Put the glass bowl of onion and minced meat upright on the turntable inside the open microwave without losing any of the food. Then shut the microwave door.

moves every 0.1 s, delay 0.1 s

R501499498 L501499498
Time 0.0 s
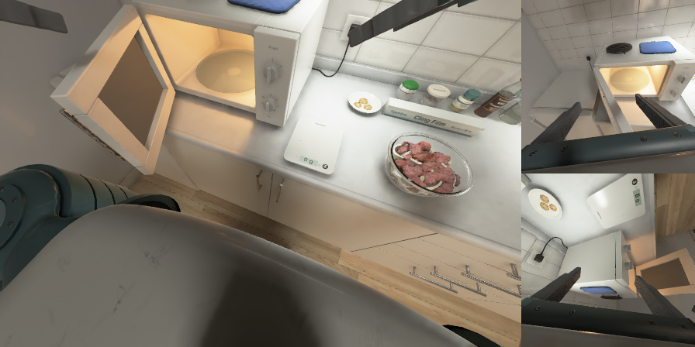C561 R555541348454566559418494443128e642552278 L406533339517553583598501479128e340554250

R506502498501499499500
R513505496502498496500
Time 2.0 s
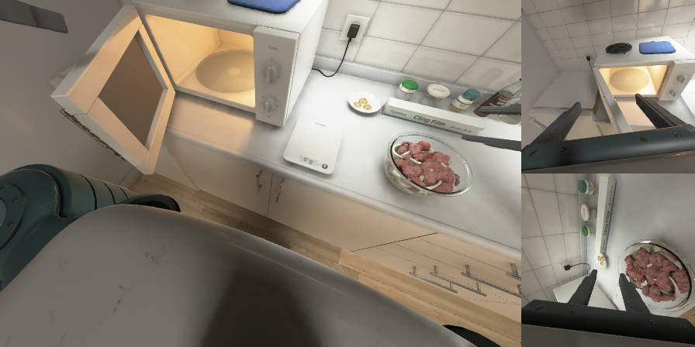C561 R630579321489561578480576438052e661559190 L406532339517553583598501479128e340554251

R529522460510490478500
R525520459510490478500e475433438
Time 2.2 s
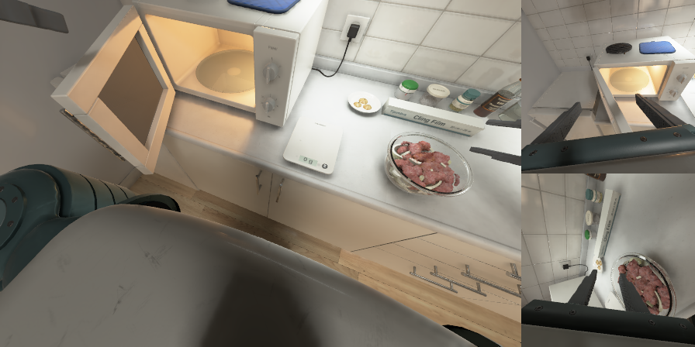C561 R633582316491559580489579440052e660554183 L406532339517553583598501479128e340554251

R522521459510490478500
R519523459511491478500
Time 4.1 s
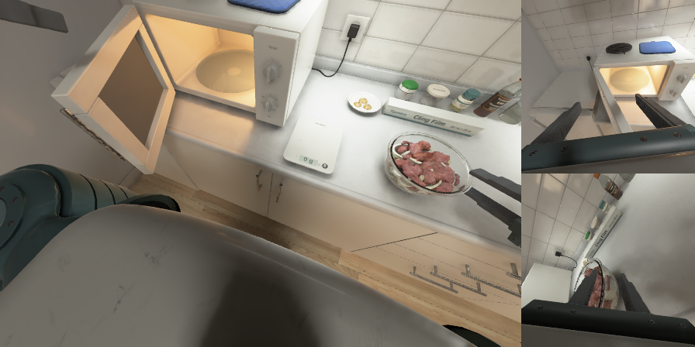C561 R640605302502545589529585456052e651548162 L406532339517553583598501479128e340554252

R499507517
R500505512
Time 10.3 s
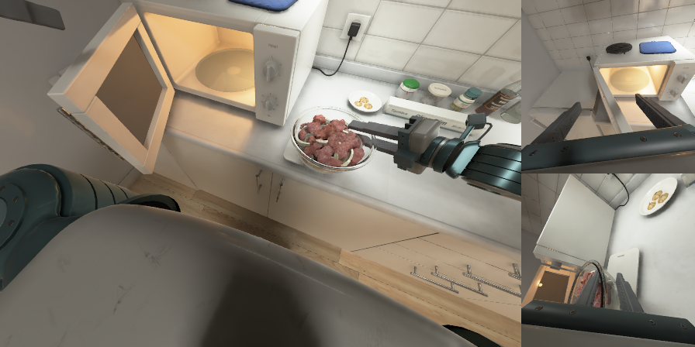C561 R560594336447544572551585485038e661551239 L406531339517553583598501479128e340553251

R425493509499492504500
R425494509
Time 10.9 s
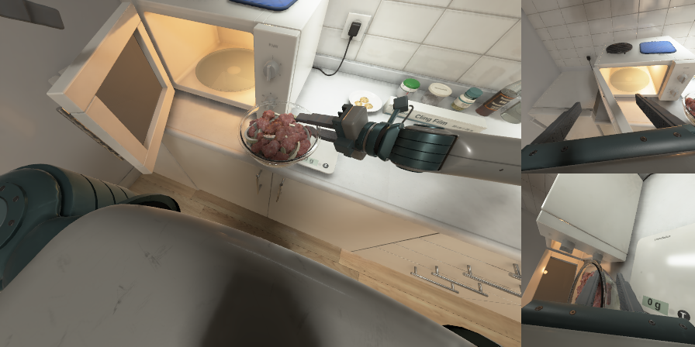C561 R525593342442545568553584489038e643561276 L406531339517553583598501479128e340553251

R430495519499510505500e421520574
R433495524499514505500e414515570 Le501500499
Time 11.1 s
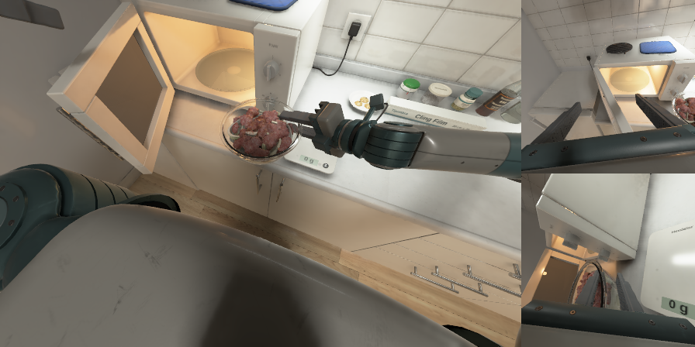C561 R514593345445545571552584487038e631565288 L406531339517553583598501479128e340553251

R437495530499518506500e408513563
R444494537499521506500e407515552
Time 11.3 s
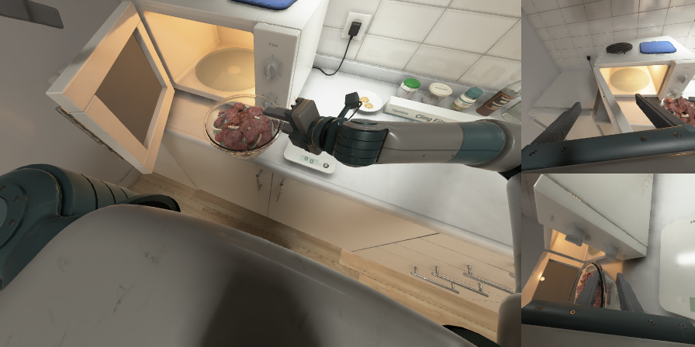C561 R503592349451545575551584483038e617565300 L406531339517553583598501479128e340552251

R451495541499522506500e409514542
R460494546499523506500e416513531
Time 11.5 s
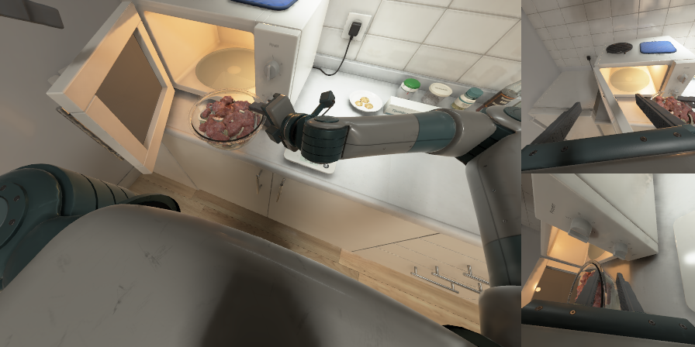C561 R494593355460545580548584477038e602567308 L406532339517553583598501479128e341552250

R468495548500522505500e423511523
R475494550500522505500e432501518
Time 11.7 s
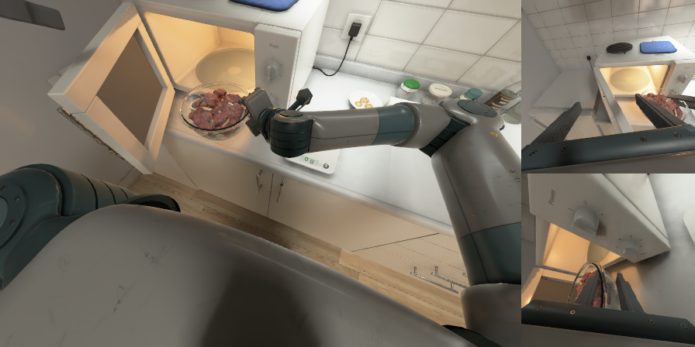C561 R488593363470545584545584470038e589569313 L406532338517553583598501479128e341552250

R480495551501521505500e440484516
R486494552501519505500e446469514
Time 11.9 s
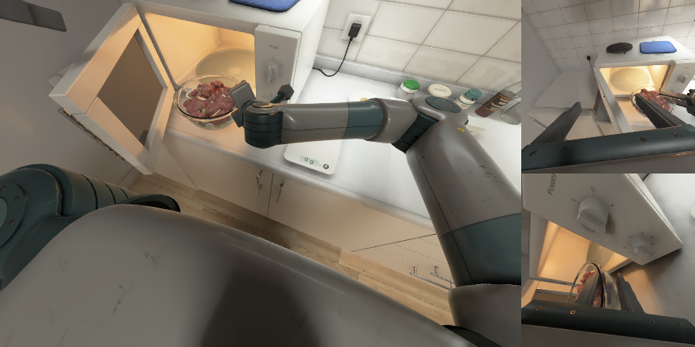C561 R485594369478545586542584466038e584569314 L406532338517553583598501479128e341553250

R490494553501517505500e454462511
R495494552501515505500e459464508
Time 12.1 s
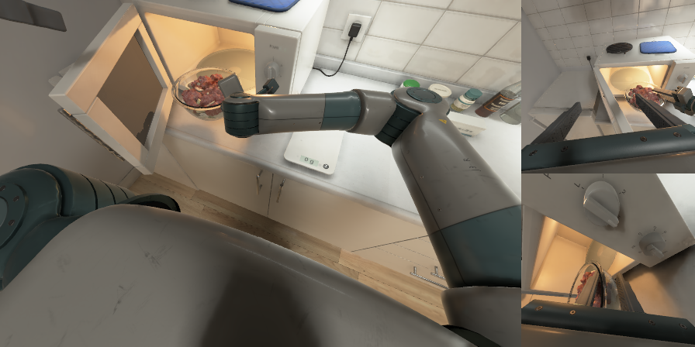C561 R481594377488546588538584461038e575564317 L406532338517553583598501479128e341553250

R499494551502513505500e465477504
R503494549503511505500e471490502 Le499502500
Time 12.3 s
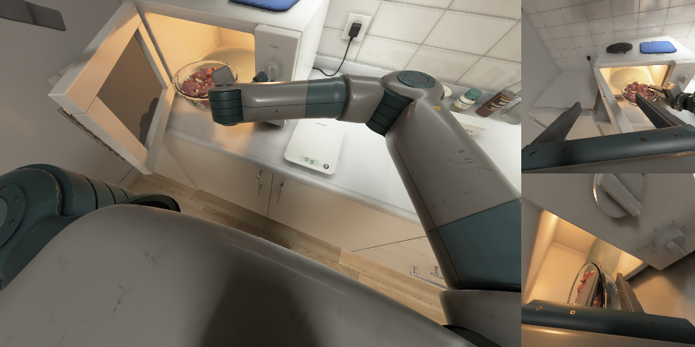C561 R480594388498546589534584457038e565555319 L406532338517553583598501479128e341552250

R505493546503509505500e476500501
R507495543503508505500e479504500 Le499502502
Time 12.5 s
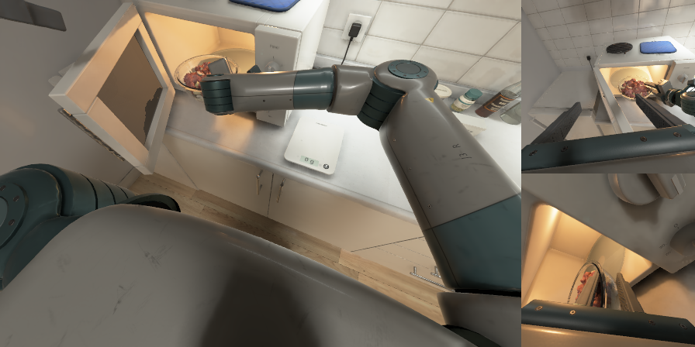C561 R480594395503546589530584455038e560555319 L406532338517553583598501479128e341553250

R508495540502507504500e482505500
R509496536502505504500e484497501
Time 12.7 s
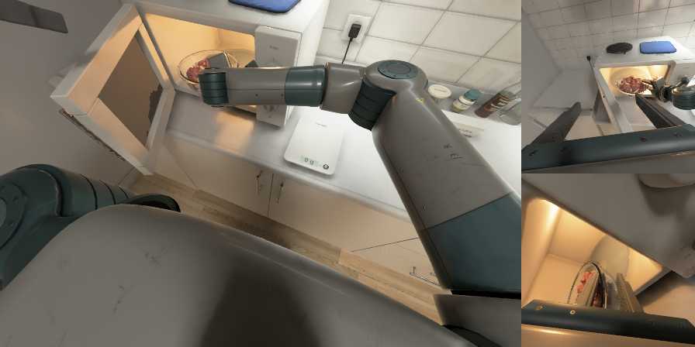C561 R480595401506546589529584454038e558555319 L406533338517553583598501479128e341553250

R510495533503504504500e485491500 Le499502502
R509496529503503504500e487492500 Le499502501
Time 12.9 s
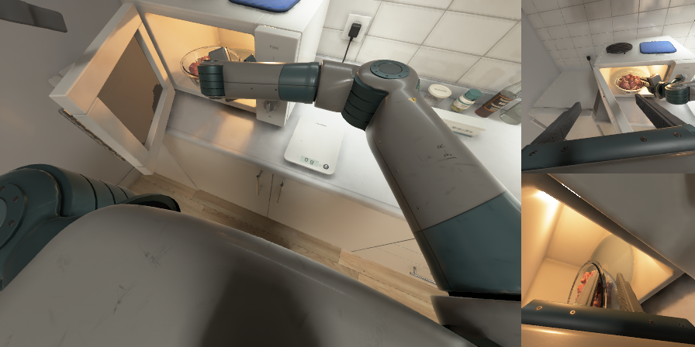C561 R481595407509547588527584453038e555555319 L406532338517553583598501479128e341553250

R509496525503503505500e488498499 Le500500500
R508499518
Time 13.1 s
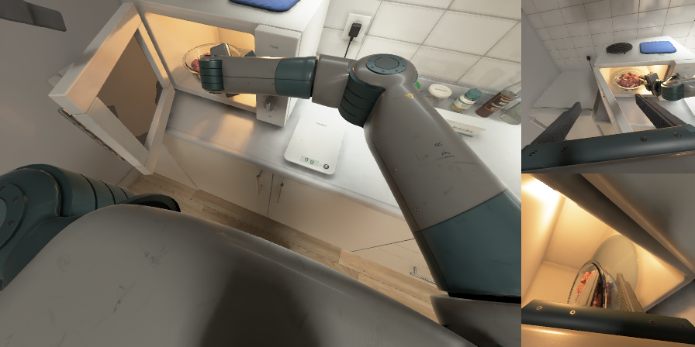C561 R482595413511547588526584452038e552552319 L406532338517553583598501479128e341553250

R507499513
R506501507503501504500
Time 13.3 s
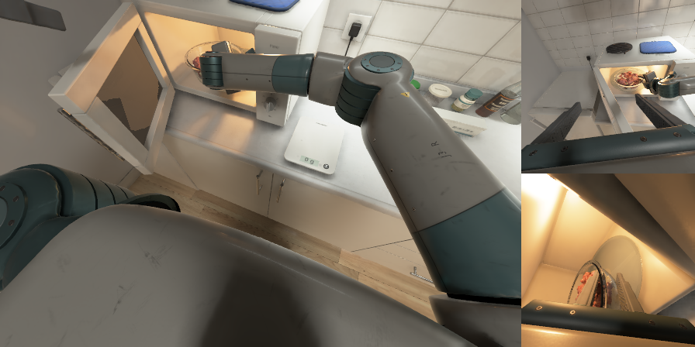C561 R482595416511547588525584452038e551552319 L406532338517553583598501479128e341553250

R504501503
hold
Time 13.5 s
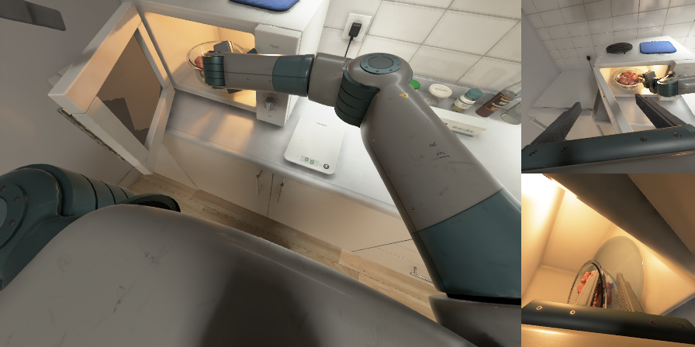C561 R483596417512546588525584452038e551553319 L406532338517553583598501479128e341553250

hold
hold
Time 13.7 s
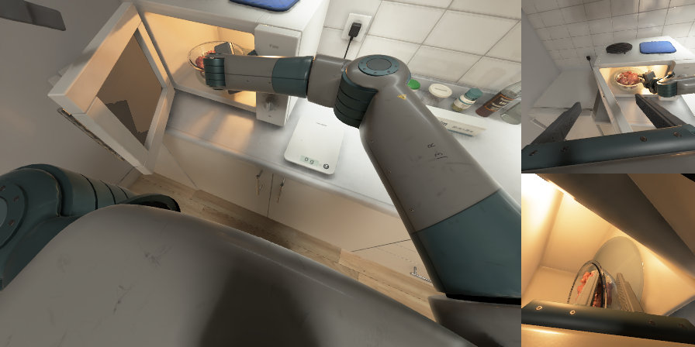C561 R483597417512546588524585453038e551553319 L406532338517553583598501479128e341553250

hold
R501496498
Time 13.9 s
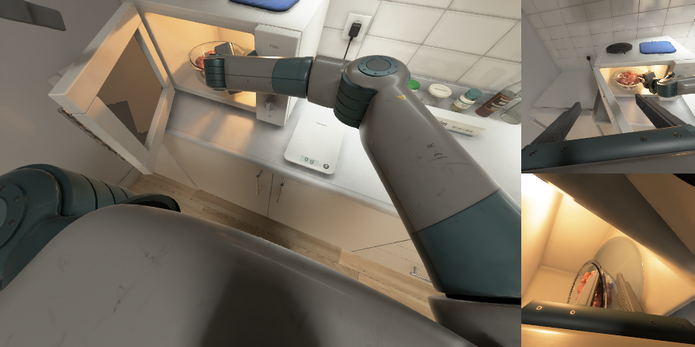C561 R483597417512546588524585453038e551553319 L406532338517553583598501479128e341553250

hold
hold
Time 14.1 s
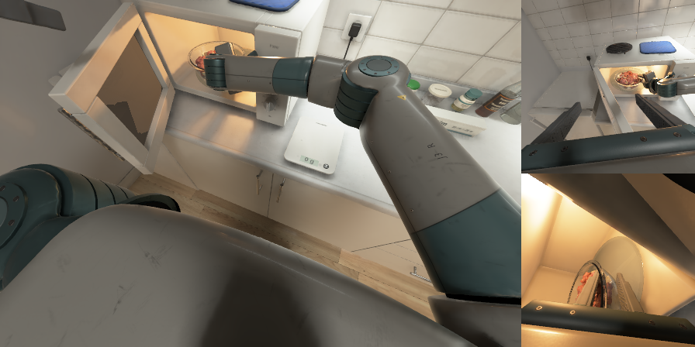C561 R483597417512546588524585453038e551553319 L406532338517553583598501479128e341553250

hold
R500498498500500500519
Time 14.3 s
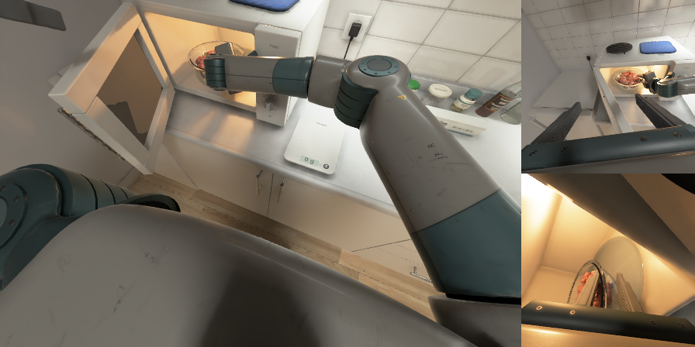C561 R483597417512545588524585453038e551553319 L406532338517553583598501479128e341553250

hold
hold
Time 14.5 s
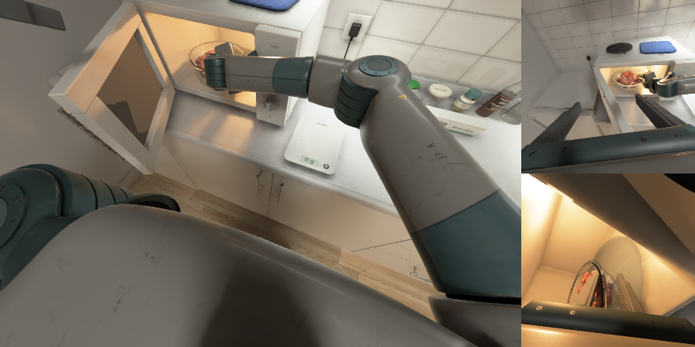C561 R483596418512545588525585453057e551553319 L406532338517553583598501479128e341553251

hold
hold
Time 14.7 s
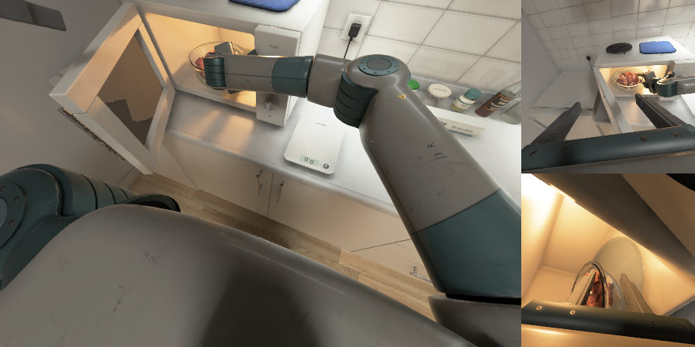C561 R483596418512546588525585453057e550553319 L406532338517553583598501479128e341553251

R500498496
R500495491
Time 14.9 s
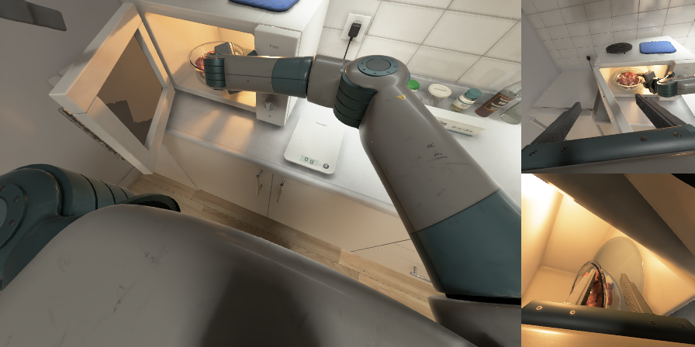C561 R483597418512546588524585453057e550553319 L406532339517553583598501479128e341553251

R499490483500500499500
R497486475
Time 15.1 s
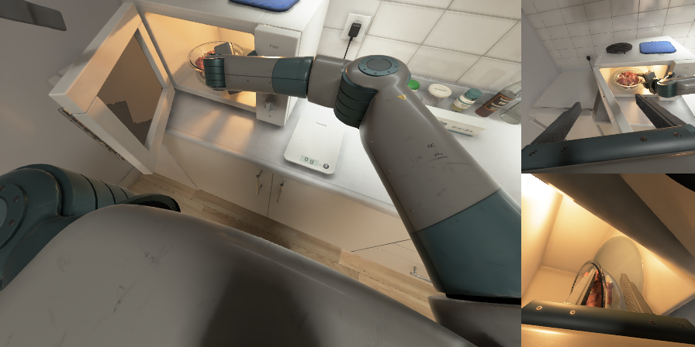C561 R483596417512546588524585453057e551553319 L406532338517553583598501479128e341553251

R487485469501497502500
R475486465502493505500
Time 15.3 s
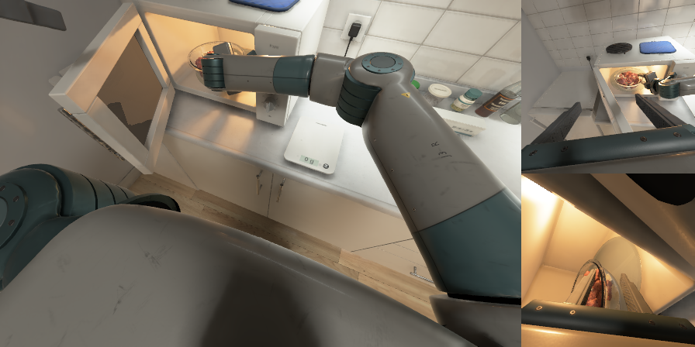C561 R483595414512546588525585453057e552552319 L406532338517553583598501479128e341553251

R462491466503489508500
R453494468503486510500
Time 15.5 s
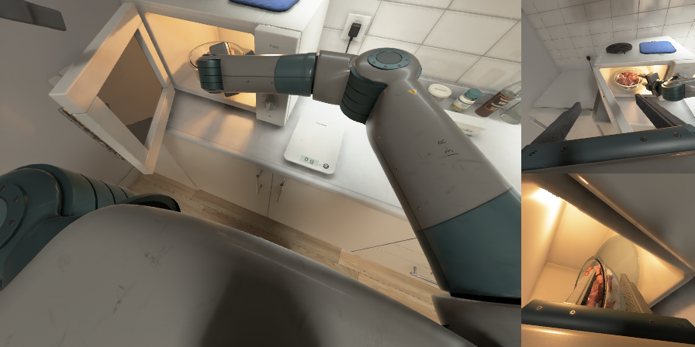C561 R480593409509545589524586454057e553550319 L406532338517553583598501479128e341553251

R448498473503484512500
R447498478503483513500
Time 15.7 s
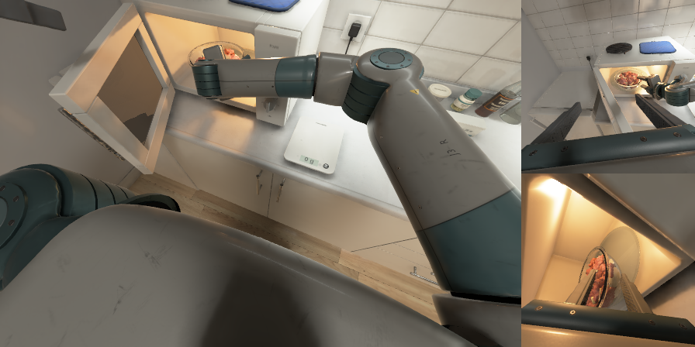C561 R471591403498543590523588458057e554552320 L406532339517553583598501479128e341553251

R448498484503484513500
R451498490502485513500
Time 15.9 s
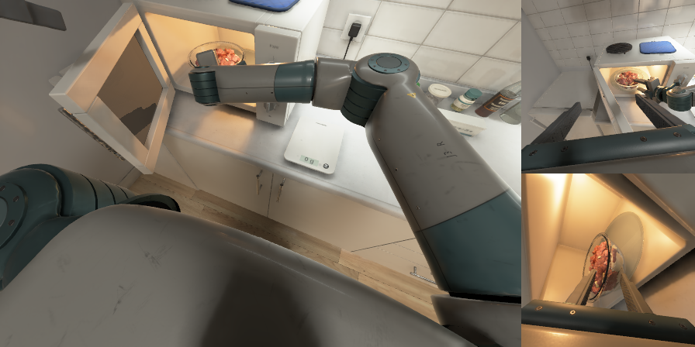C561 R464592400489542590521590461057e554553319 L406532339517553583598501479128e341553251

R458499498502487512500
R468499505502489510500
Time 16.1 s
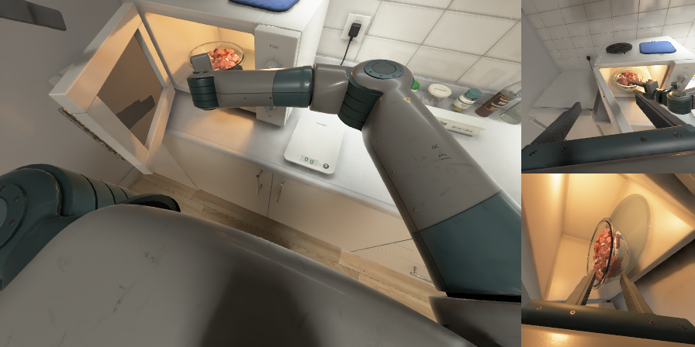C561 R454591398477539589517592464057e552557319 L406532339517553583598501479128e341553251

R483501512502492507500
R496501517502495504500
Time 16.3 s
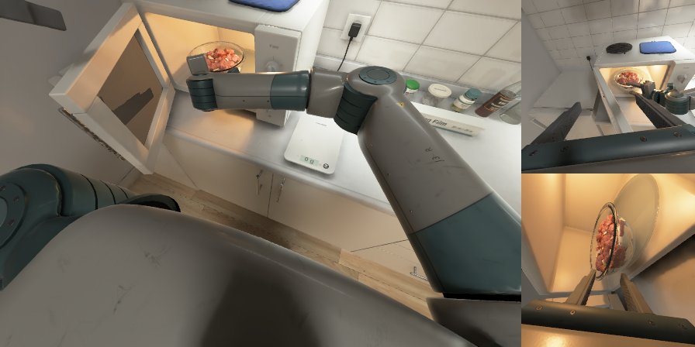C561 R450592399471537588514593466057e552558319 L406532339517553583598501479128e341553251

R506501522
R511500525
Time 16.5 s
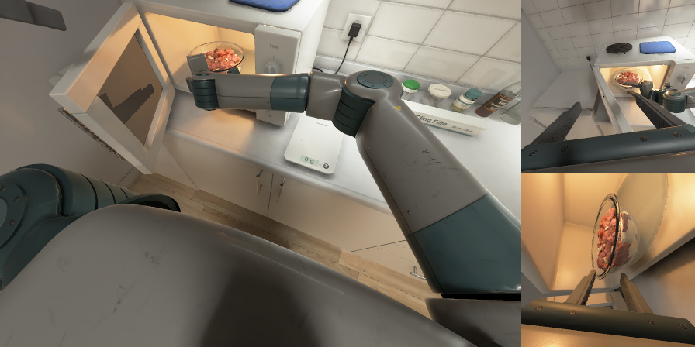C561 R449592403467535587513594467057e553560319 L406532339517553583598501479128e341553251

R513499528
R516499532
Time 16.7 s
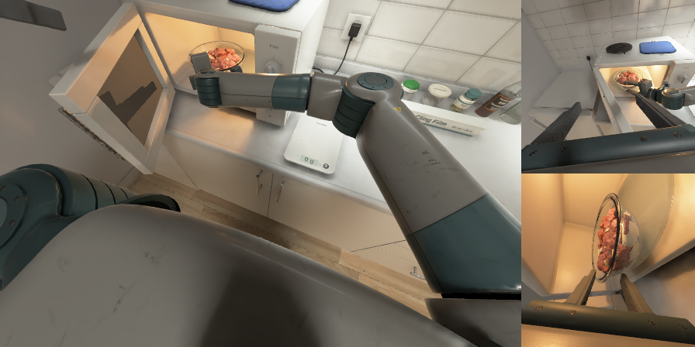C561 R450592406466535587513594467058e553560319 L406532339517553583598501479128e341553251

R516498533
R516498532501501500500
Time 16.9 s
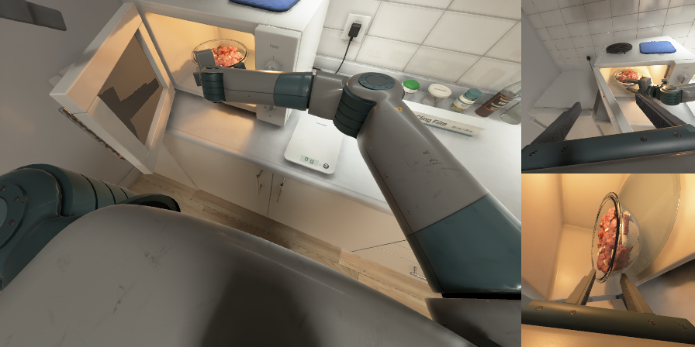C561 R452593411466535587513594467058e553560319 L406532339517553583598501479128e341553251

R514497527
R512497521
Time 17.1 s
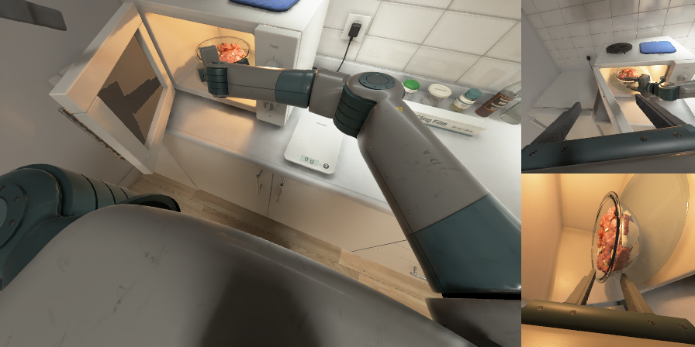C561 R454593415466535587512594467058e553560319 L406532339517553583598501479128e341553251

R508497513
hold
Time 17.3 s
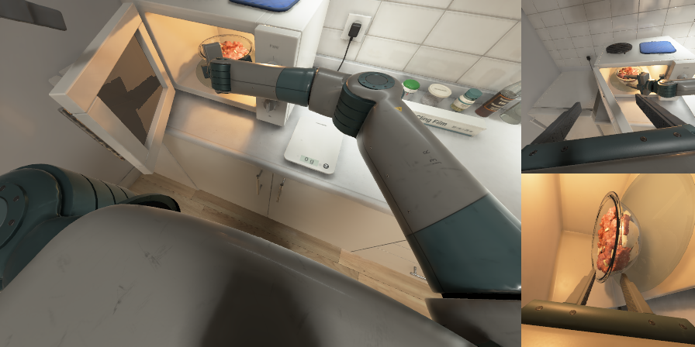C561 R456593419466535587512594467058e553560319 L406532339517553583598501479128e341553251

hold
hold
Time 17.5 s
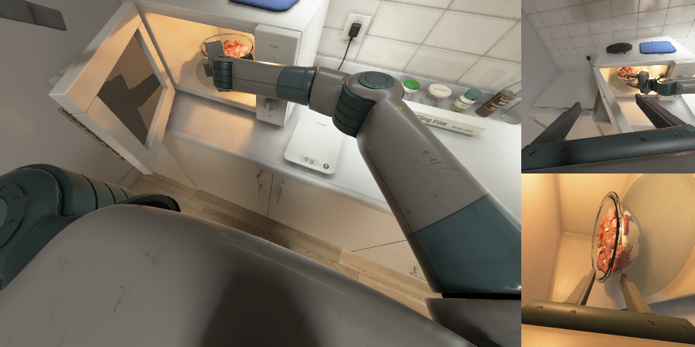C561 R456592421466535587512594467058e553560319 L406532339517553583598501479128e341553251

hold
hold
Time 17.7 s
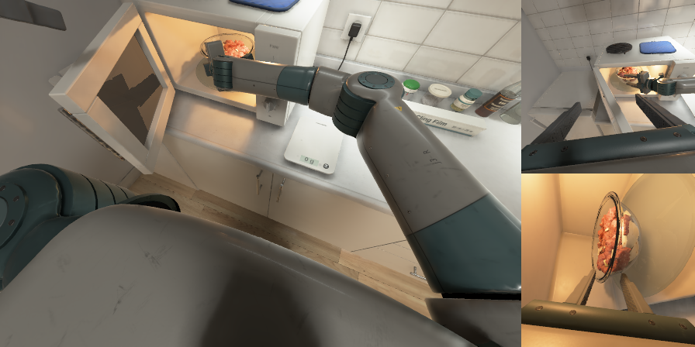C561 R457592421466535587512594467058e553560319 L406532338517553583598501479128e341553251

hold
hold
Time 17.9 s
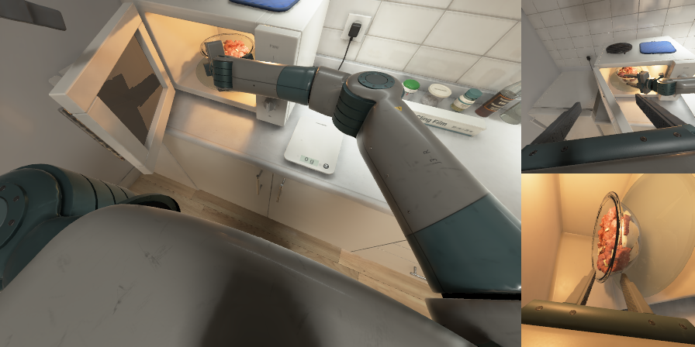C561 R457592421466535587512594467058e553560319 L406532339517553583598501479128e341553251

R501498492 L500500498498499499460
R500497483 L498501498496499498460
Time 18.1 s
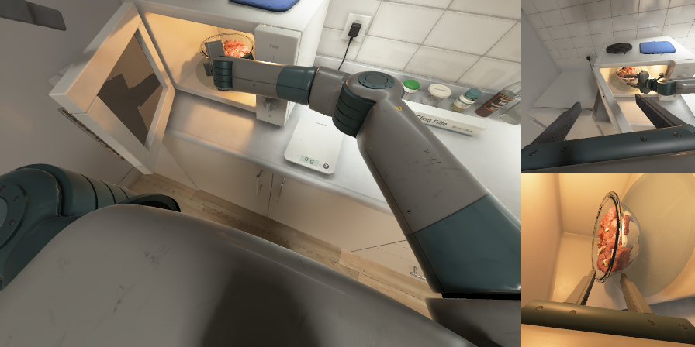C561 R457592421466535587512594467058e553560319 L406532339517553583598501479128e341553251

R498497469 L496503498492498496460
R497497456 L494505498489497495460
